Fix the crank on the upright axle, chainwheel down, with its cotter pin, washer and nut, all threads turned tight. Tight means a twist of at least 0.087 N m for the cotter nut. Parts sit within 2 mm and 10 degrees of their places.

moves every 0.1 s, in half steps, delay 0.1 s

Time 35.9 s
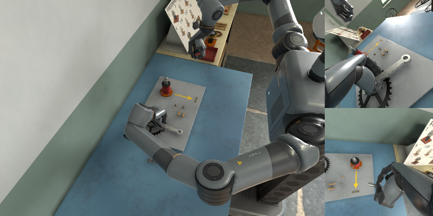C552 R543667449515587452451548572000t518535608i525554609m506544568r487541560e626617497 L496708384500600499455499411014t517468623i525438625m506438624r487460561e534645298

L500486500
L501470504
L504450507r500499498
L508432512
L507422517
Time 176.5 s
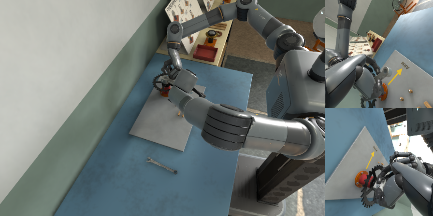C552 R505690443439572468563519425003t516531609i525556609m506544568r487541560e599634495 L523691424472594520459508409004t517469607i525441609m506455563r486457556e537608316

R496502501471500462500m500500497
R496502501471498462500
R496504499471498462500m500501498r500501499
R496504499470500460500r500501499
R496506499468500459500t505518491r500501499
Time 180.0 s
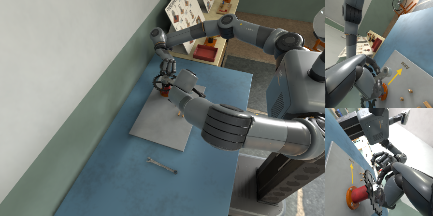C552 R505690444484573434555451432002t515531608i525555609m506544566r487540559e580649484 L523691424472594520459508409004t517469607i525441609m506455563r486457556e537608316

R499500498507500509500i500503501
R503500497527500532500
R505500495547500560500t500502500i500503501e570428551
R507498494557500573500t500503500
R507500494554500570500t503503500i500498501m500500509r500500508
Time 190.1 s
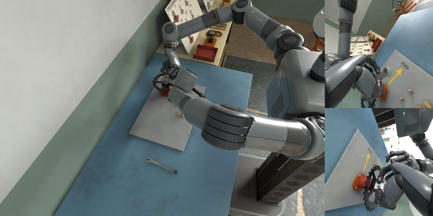C552 R505691443444575464564511424005t514530607i525557608m506545563r486543556e596634494 L523691424472594520459508409004t517469607i525441609m506455563r486457556e537608316

hold
hold
R501500498t503502500i500498501m500499512r500498511
R501500498502500499500t503501500i500496501
Ri499495500
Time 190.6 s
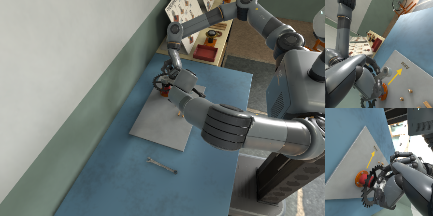C552 R505690443438572468562521425005t515530608i525557609m506544566r487542558e599633495 L523691424472594520459508409004t517469607i525441609m506455563r486457556e537608316

Rt501505498i500498498r500500502
R498502501498500499500t502512495i500493495m500500498r500500498
R498502501496500495500t503518491i499488491m500500497r500500497
R498500501487500483500t503520490i499485490m500500497r500500497
R496500501477500469500m500500497r500500497
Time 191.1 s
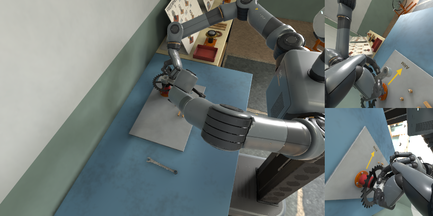C552 R505690443438572468563520425004t516529608i525556609m506544574r487541565e599633495 L523691424472594520459508409004t517469607i525441609m506455563r486457556e537608316

R496500501471498462500m500500497r500500497
R496502501469498463500t504519491m500500497r500500497
R496504499469500463500m500500497r500500497
R496504499470500460500i499485489m500500497
R496506499470498458500i499485489m500500497r500501497
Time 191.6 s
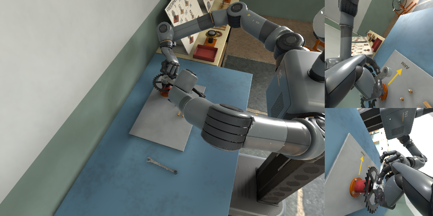C552 R505690443461578451564484425002t515532607i525555609m506544569r487541561e588640490 L523691424472594520459508409004t517469607i525441609m506455563r486457556e537608316

R495506497471498462500m500500497
R499508496483500478500m500500497r500501498
R500508494493500491500t505516493m500501498r500501499
Rt505515493r500501499
hold
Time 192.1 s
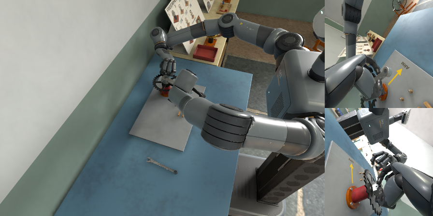C552 R505689444483573434554451432000t514534606i525554609m506544564r487542557e580648484 L523691424472594520459508409004t517469607i525441609m506455563r486457556e537608316

Rt504512495i499489493
Rt502504499i500496498
R500508494501498498500t500499500i500501500
R500508494502498499500t500498500
Rt500498500i500503500
R501502496501500504500t500499500
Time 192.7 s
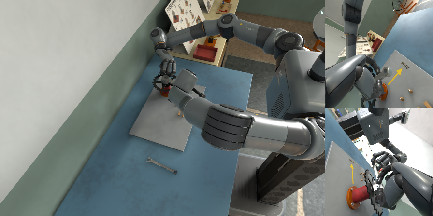C552 R505690443484573434554451432002t514532606i525555608m506545564r486543556e580648484 L523691424472594520459508409004t517469607i525441609m506455563r486457556e537608316

R501500496507500509500
R503500495525500532500
R505500495547500560500
R507498494557500573500t501500500e587424551
R507498494554500570500
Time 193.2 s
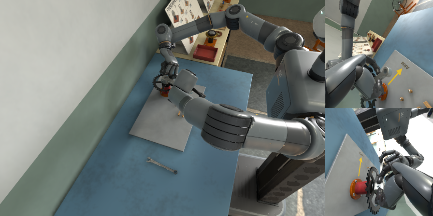C552 R505691443459578453564487424004t514531607i525557608m506545564r486543556e588641490 L523691424472594520459508409004t517469607i525441609m506455563r486457556e537608316

R505498496535500544500
hold
hold
hold
R499500498500500500500t502501500i499496500m500499511r500498510
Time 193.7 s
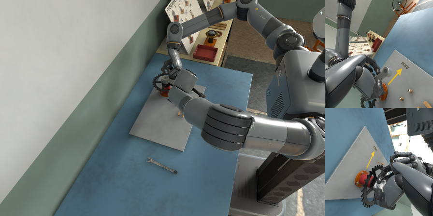C552 R505690443438572469562521425005t515529607i525557608m506545564r486543556e599633495 L523691424472594520459508409004t517469607i525441609m506455563r486457556e537608316

R499502498502500501500
Ri500501500
R499502498500500500500t502507498i500498498m500500502r500500502
Rt502513495i500493495m500500497r500500498
R500500500498500499500t503518492i499487492r500500497
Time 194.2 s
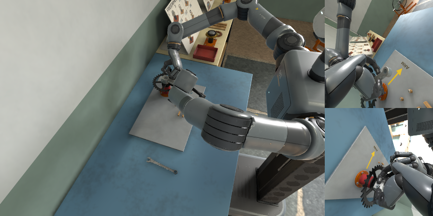C552 R505690443438572469562521425004t517529608i525556608m506544574r487541566e599632495 L523691424472594520459508409004t517469607i525441609m506455563r486457556e537608316

R500500500493500489500t503518491i499486491m500500497r500500497
R498500501487500483500t503519490i499485490m500500497r500500497
R498500499484498479500t503519490m500500497r500500497
R498500501484498479500i499485490m500500497r500500497
R498500501483498478500m500500497r500500497
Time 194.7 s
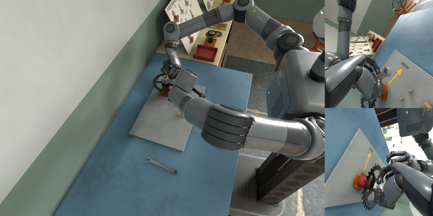C552 R505690443447576461564506424003t516531608i525556608m506544569r487541561e596635494 L523691424472594520459508409004t517469607i525441609m506455563r486457556e537608316

R498502499483500478500i499485490m500500497
R498502499483500478500m500500497r500501498
R498502499484500479500r500501498
R498502499491500488500m500501498
Rt505517492i499485489r500501499
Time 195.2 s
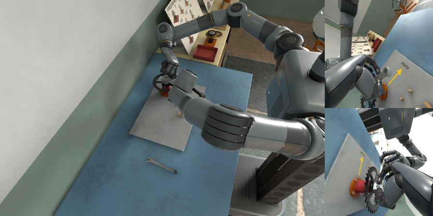C552 R505690443461578451563483424002t515532607i525556609m506544565r487541558e589639491 L523691424472594520459508409004t517469607i525441609m506455563r486457556e537608316

Rr500501499
R499504498500498500500
hold
hold
Ri499484489
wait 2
Rt503511496i499490494
R499504496501500498500t501502499i500498499
